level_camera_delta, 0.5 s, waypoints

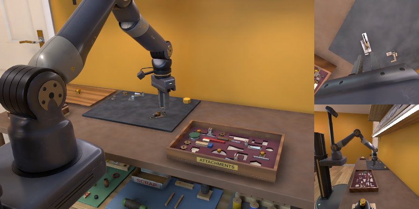R 2 460 1110, 0 100 0, -49 0 87, 23. Base. Camera 515, -2 38 92, 100 6 0

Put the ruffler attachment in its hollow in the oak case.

R501525500 B500500500
